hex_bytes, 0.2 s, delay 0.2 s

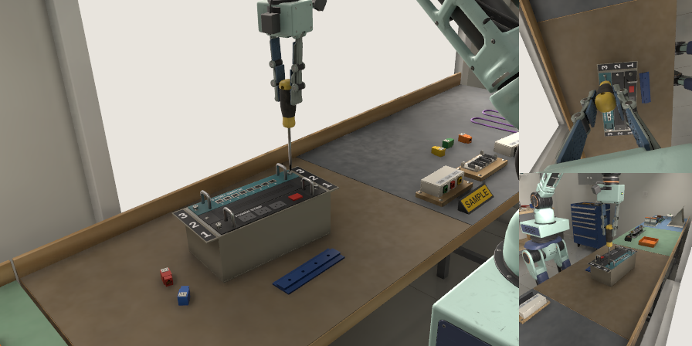R 37 343 1075, 0 100 -1, 71 0 -70, 31. Base. Camera 639, -3 44 90, 100 6 0

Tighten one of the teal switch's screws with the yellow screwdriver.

8037FA8057F27FD7E6FFF800800800
